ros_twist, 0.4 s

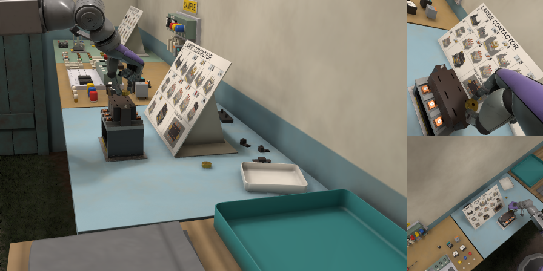R 665 234 183, -1 -1 -100, 61 79 -2, 1, tips 15 34 121, 15 68 123, 7 33 70, -8 29 64, -17 31 57. Base. Camera 958 -906 479, -6 94 -34, 99 8 5

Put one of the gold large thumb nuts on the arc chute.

twist: {linear: {x: 0.009, y: -0.036, z: -0.033}, angular: {x: 0.00, y: 0.00, z: 0.00}}
gripper: {position: 0.000}
thumb: {thumb_x: 0.000, thumb_y: 0.000, thumb_z: 0.000}
index: {index_x: 0.000, index_y: 0.000, index_z: 0.000}
middle: {middle_x: 0.000, middle_y: 0.000, middle_z: 0.000}
ring: {ring_x: 0.000, ring_y: 0.000, ring_z: 0.000}
little: {little_x: 0.000, little_y: 0.000, little_z: 0.000}
cmd_vel: {linear: {x: 0.000, y: 0.000}, angular: {z: 0.000}}
